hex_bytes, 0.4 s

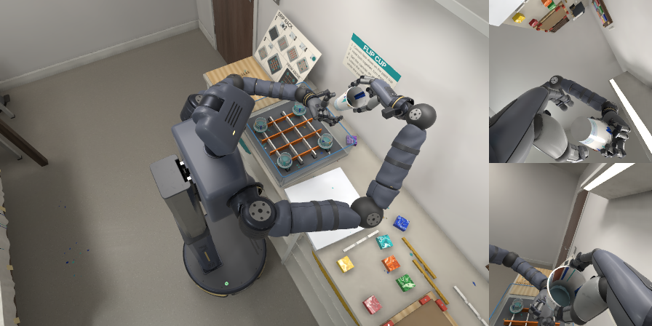R 366 738 674, -48 79 38, -12 -49 86, 61, tips 15 7 124, 24 84 125, 6 83 125, -10 42 56, -22 42 51. L 338 848 728, 24 -86 -44, -24 -49 84, 72, tips 15 -3 125, 24 -90 126, 6 -90 126, -10 -40 66, -21 -39 60. Base. Camera 1274, 0 87 50, 100 0 0

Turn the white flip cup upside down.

8008008008008008008388008008008008008008008008008008008008008008007EE7E99477F27BB8013F9800800800800800800800800800800800800800800800800800800
